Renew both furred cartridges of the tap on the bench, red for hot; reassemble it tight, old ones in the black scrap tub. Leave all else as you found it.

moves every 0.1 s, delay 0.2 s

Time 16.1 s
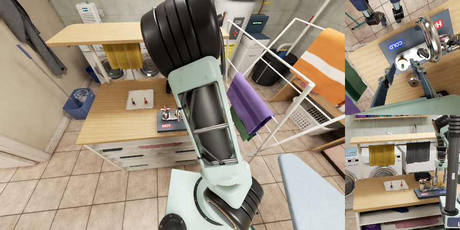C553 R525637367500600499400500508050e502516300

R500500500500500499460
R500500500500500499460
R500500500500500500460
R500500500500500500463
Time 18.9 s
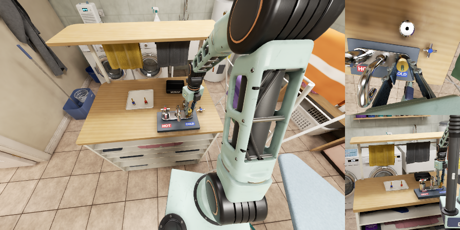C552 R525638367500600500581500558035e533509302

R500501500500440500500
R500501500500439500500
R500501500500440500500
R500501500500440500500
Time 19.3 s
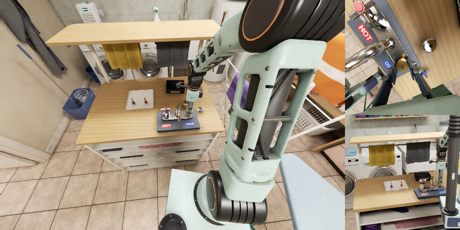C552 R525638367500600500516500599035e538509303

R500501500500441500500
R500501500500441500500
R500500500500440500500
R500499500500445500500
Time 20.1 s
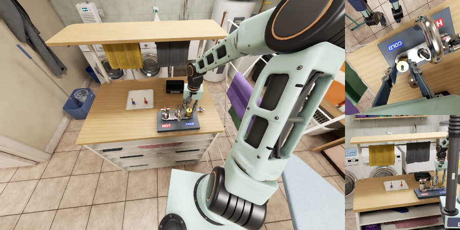C553 R525638367500600500400500508035e551512304

R500499500500500500511
hold
hold
hold
R500500500500505500500
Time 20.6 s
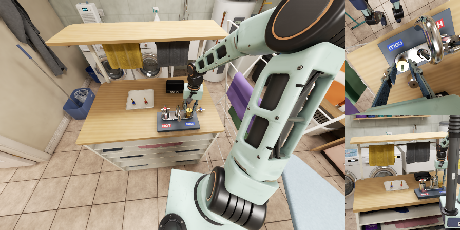C552 R525637367500600500400500507041e551512304

R500501500500525500500
R500501500500547500500
R499501500500558500500
R500500500500559500500
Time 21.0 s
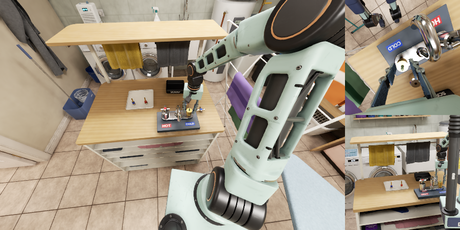C552 R525637367500600500401500515046e550511304

R500500500500561500500
R500500500500560500500
R500500500500560500500
R500500500500559500500
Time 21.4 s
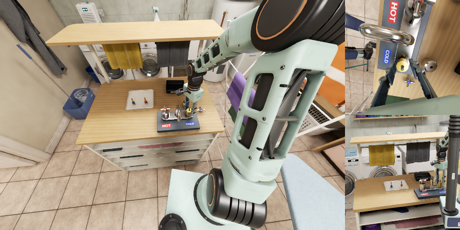C552 R525638367500600500455500589046e543510303

R500500500500559500500
R500500500500559500500
R500500500500560500500
R500500500500560500500
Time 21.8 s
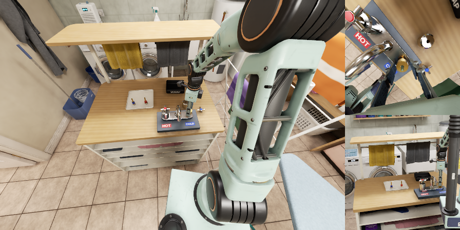C552 R525638367500600500542500591046e537509303

R500500500500560500500
R500500500500559500500
R500500500500559500500e483500499
R500500500500560500500
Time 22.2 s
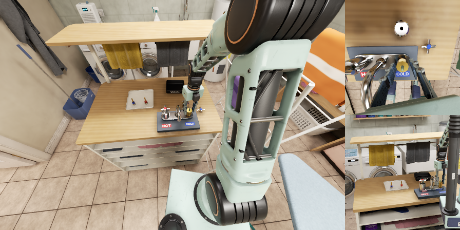C552 R525638367500600500597500523046e531509302

R500500500500560500500
R500500500500560500500
R500500500500559500500
R500500500500560500500
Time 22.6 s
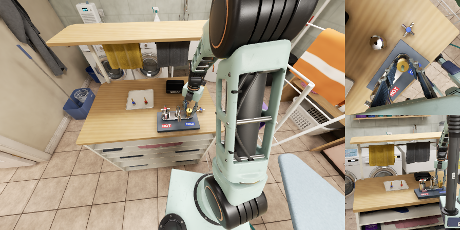C552 R525638367500600500578500438046e524510301

R500500500500560500500
R500500500500560500500
R500500500500559500500
R500501500500561500500
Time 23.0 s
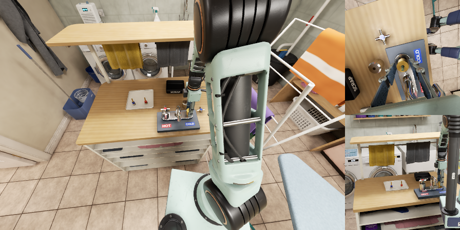C552 R525638367500600500501500400046e518511301

R500500500500560500500
R500500499500560500500
R500500500500559499500
R500500500500555499460
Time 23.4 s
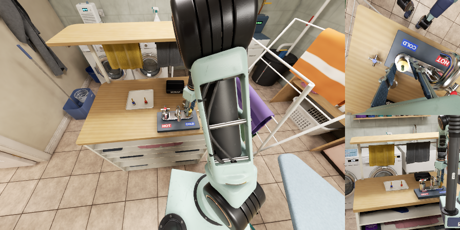C552 R525638367499600500422499437046e510513301

R500500500500535500460
R500500500500513500460
R500500500500501500461
hold
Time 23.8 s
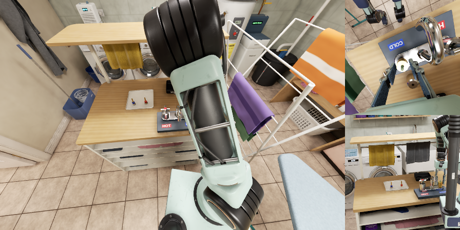C552 R525638367500600500400500506039e503515300

hold
R500500500500496500500
R500501500500475500500
R500501500500452500500
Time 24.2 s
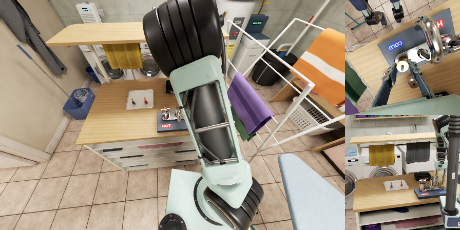C552 R525638367500600500400500508035e503515300

R500501500500442500500
R500501500500441500500
R500501500500441500500
R500501500500440500500
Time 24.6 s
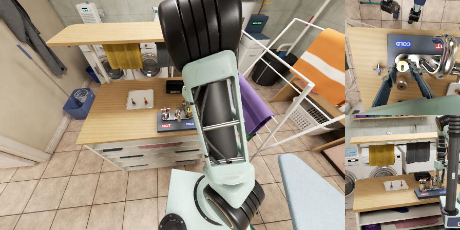C552 R525638367500600500413500451034e509513301

R501501500500440500500
R501501500500440500500e514497500
R501501500500441500500
R501501500500440500500
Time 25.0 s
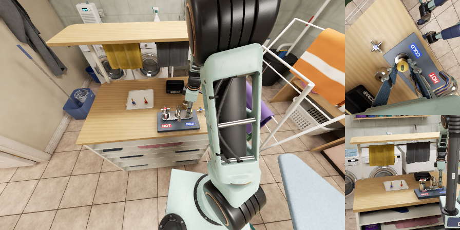C552 R525638367500600500484500401034e517511301

R501501500500440500500
R501501501500440500500
R500501501500440500500
R500501501500440500500
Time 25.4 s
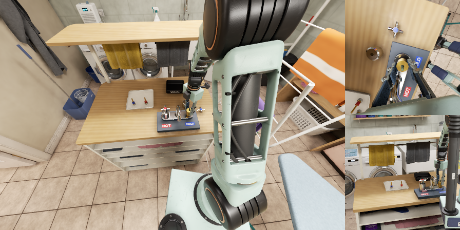C552 R525637367500600500567500426034e523509301

R500501501500440500500
R500501501500441500500
R500501501500441499500
R500500501500439499500
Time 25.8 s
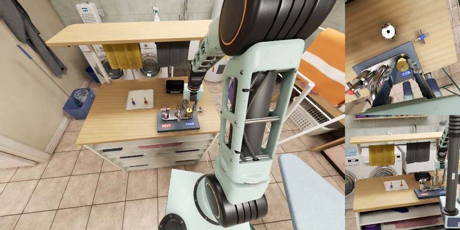C552 R525637367500600500600500507034e529509302

R500500501500441500500
R500501500500440500500
R500500500500441500500
R500500500500440500500
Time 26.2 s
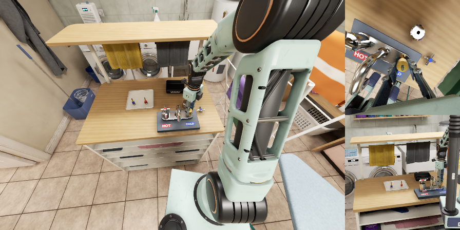C552 R525637367500600500557500582034e536509302

R500500500500441500500
R500500500500441500500
R500500500500439500500e511502502
R500500500500439500500
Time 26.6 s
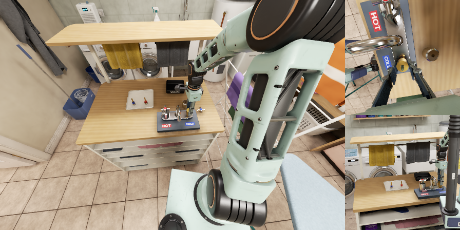C552 R525637367500600500473500596034e542510303

R500499500500440500500
R500498500500445500500
R500497500500466500500
R500497500500488500500
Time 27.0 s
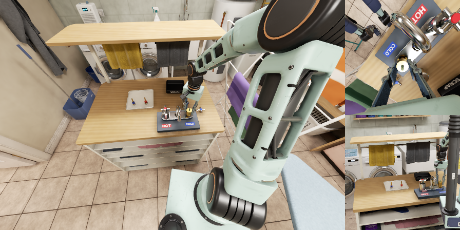C553 R525637367500600500407500537034e548511304

hold
hold
R500500500500500500500
hold
hold
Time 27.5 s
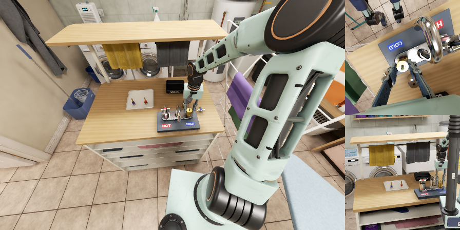C553 R525637367500600500400500507034e550511304

hold
R500500500500500500511
hold
hold
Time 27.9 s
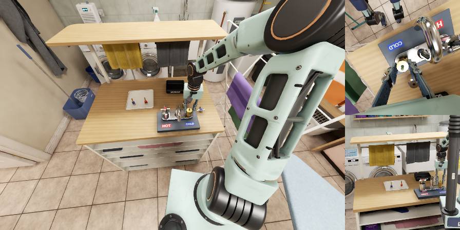C552 R525637367500600500400500507034e550512304

R500500499
R500500499500502500500
R500500500500521500500
R500500501500544500500
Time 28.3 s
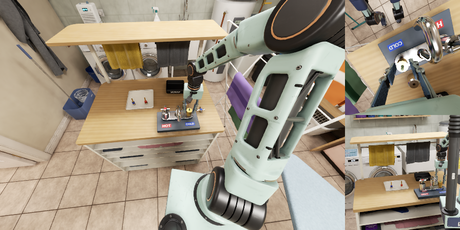C552 R525637367500600500400500507046e550511304

R500500501500556500500
R500500500500558500500
R500500500500560500500
R500500500500561499500
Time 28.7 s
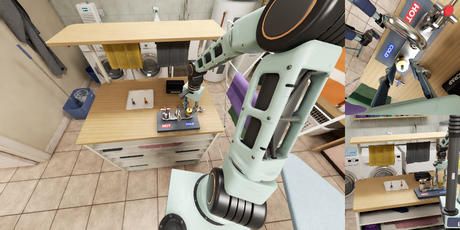C552 R525637367500600500425500566046e546510304

R500500500500560499500
R500500500500560500500
R500500499500560500500
R500500499500560500500
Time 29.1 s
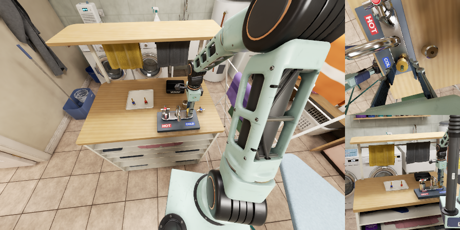C552 R525637367500600500505500600046e540509303

R500500500500560500500
R500500500500560500500
R500500500500559500500
R500500500500559500500
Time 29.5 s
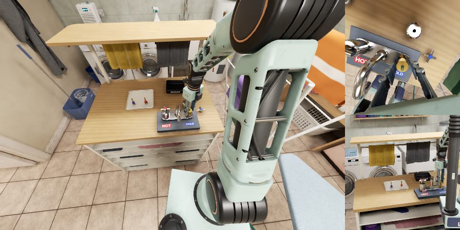C552 R525637367500600500582500557046e534509302

R500500500500559500500
R500500500500559500500
R500500500500560500500
R500501500500559500500
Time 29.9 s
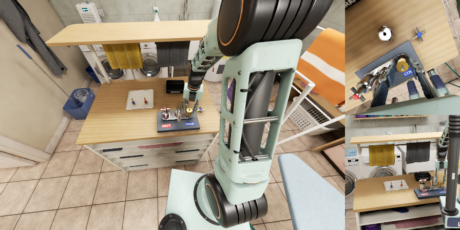C552 R525637367500600500596500472046e528509301

R500501500500560500500
R500500500500560500500e481503498
R500500500500559500500
R500500500500559500500
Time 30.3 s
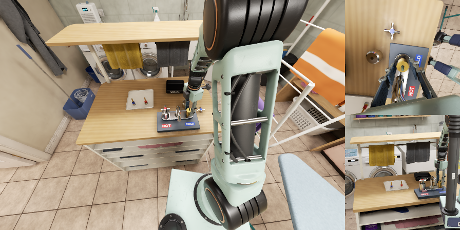C552 R525637367500600500538500408046e522510301

R500500500500559500500
R500500500500559500500
R500500500500560499500
R500500500500560499500
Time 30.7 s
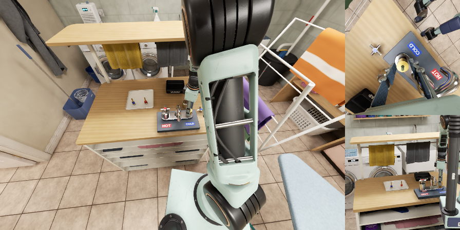C552 R525637367499600500451500413046e514511300

R500500500500559500500
R500500500500557500460
R500501500500540500460
R500500500500515500460
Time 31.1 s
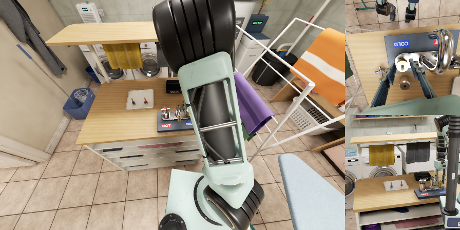C552 R525637367500600500401500483046e506514300

R500500500500502500490
R500500500500500500490
R500500500500500500490
R500500500500498500500
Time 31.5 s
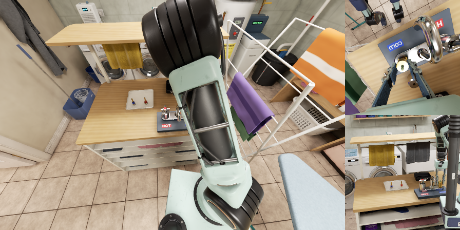C552 R525637367500600500400500508035e503515300

R500500500500480500500
R500500500500456500500
R500500500500444500500
R500500500500442500500
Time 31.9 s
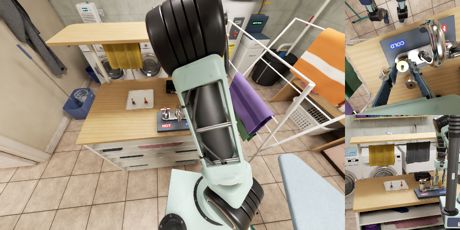C552 R525637367500600500401500487034e504515300

R500500500500441500500
R501500500500442500500
R501500500500442500500
R501500500500440500500
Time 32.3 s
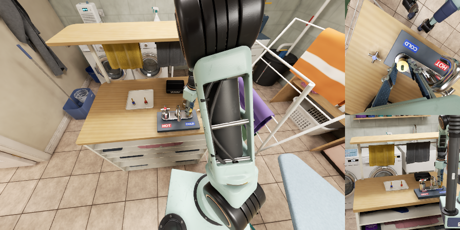C552 R524637367500600500447500415034e512512300

R501500500500440500500
R501500500500441500500
R501500501500442500500
R501500501500441500500
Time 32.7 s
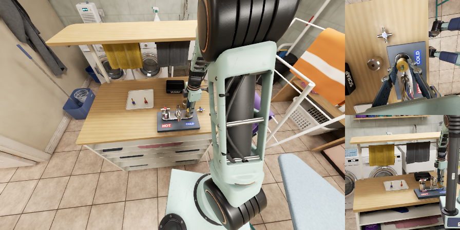C552 R525637367500600500532500405034e520510301

R501500501500442500500
R501500501500441500500
R500500501500440500500
R500500501500441500500
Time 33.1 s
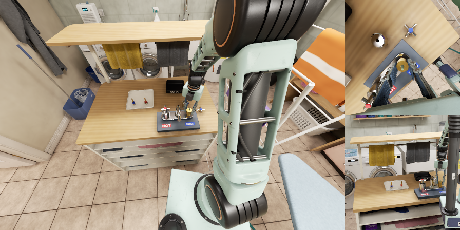C552 R525637367500600500594500465034e526509301

R500500501500442500500
R500500501500441500500
R500500501500441500500
R500500501500442500500e509500501
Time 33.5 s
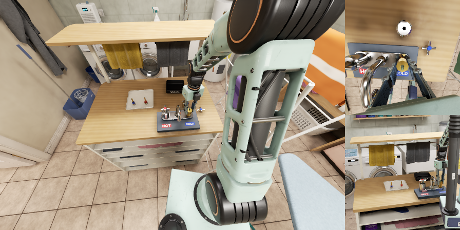C552 R525637367500600500591500541034e532509302

R500500501500441500500
R500500501500442500500
R500500501500441500500
R500500501500441500500
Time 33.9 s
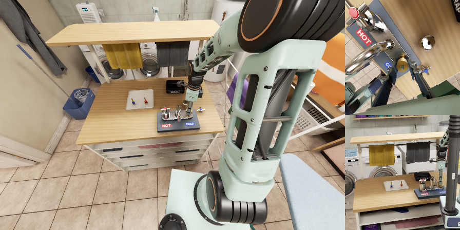C552 R525637367500600500515500599034e537509302

R500500500500440500500
R500500500500441500500
R500500500500441500500
R500500500500440500500
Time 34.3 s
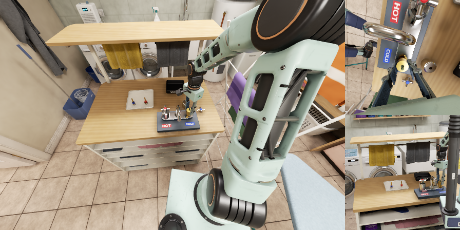C552 R525637367500600500433500575034e544510303

R500499500500441500500
R500497500500443500500e521505501
R500497500500461500500
R500499500500486500500
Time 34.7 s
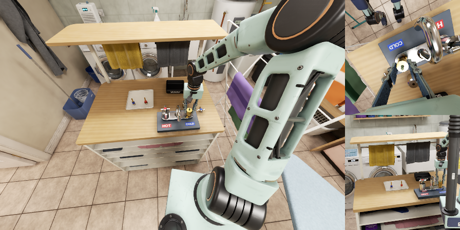C552 R525637367500600500400500494034e551511304

hold
R500500500500500500500
hold
R500499500500501500500
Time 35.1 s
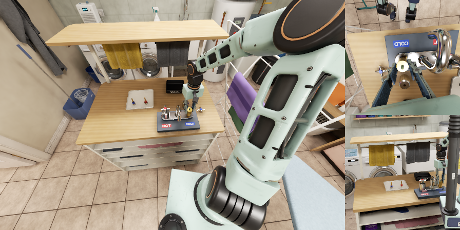C552 R525636367500600500404500471034e555512304

R500493500500509500500
R500485500500519500500
R500475499500533500500
R500466499500544500500
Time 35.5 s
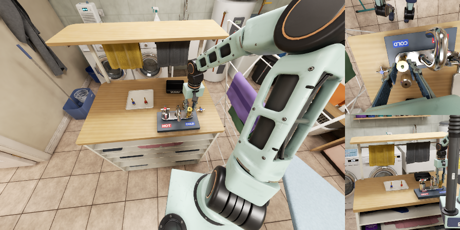C553 R525634367500600500402500480034e554512303

R502467500500549500500
R504472500500552500500
R507483499500552500500
R510494498500551500500
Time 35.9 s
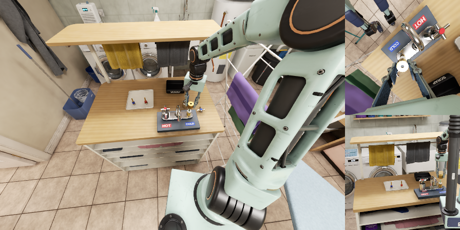C552 R525622367500600501406500535034e549506296

R513503498500552501500
R514508498500551500500
R516513498499552500500
R517516498500551500500
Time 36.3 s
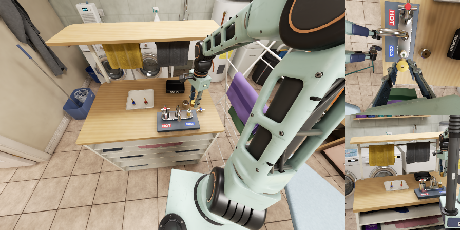C552 R530619366500600500468499595034e545504292

R518517497500551500500
R518517497500552500500
R517517497500551500500
R518517497500552500500
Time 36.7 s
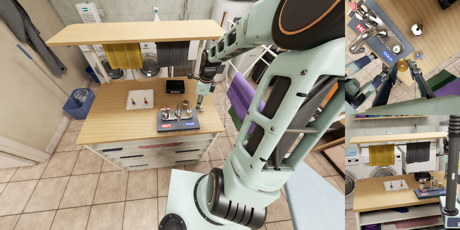C552 R537625365500600500535500594034e544505294

R518517497500552499500
R518517497500552499500
R517516498500551500500
R517517498501552500500
